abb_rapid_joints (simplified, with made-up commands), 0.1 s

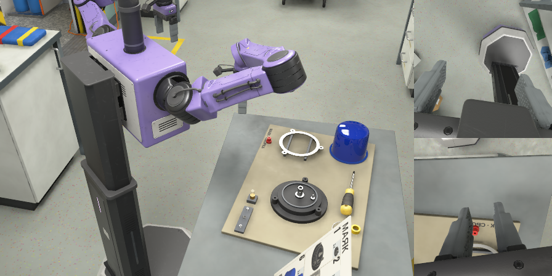R joints 132 48 53 134 85 83 -90, 355 -149 984, -1 1 -100, 66 75 0, 30. L joints 133 81 79 135 -12 -135 108, 323 275 1115, 0 0 -100, 0 -100 0, 94. Torso joints 753. Base. Camera -491 -1148 1864, 45 65 -61, 81 -59 -3
T_ROB_R: MoveAbsJ [132.4,48.2,53.2,133.6,85.1,82.8,-89.7], v10, fine, tool0;
T_ROB_R: g_MoveTo 29.6;
T_ROB_L: MoveAbsJ [132.8,80.7,78.5,134.7,-12.2,-135.4,108.0], v10, fine, tool0;
T_ROB_L: g_MoveTo 94.0;
Set_torso [752.6];
Set_base [0.0,0.0,0.0];

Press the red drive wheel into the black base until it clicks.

T_ROB_R: MoveAbsJ [130.8,54.7,45.1,130.7,78.3,81.2,-79.1], v400, fine, tool0;
T_ROB_L: MoveAbsJ [132.8,80.7,78.5,134.7,-12.2,-135.4,108.1], v10, fine, tool0;
Set_base [0.2,0.0,0.0];
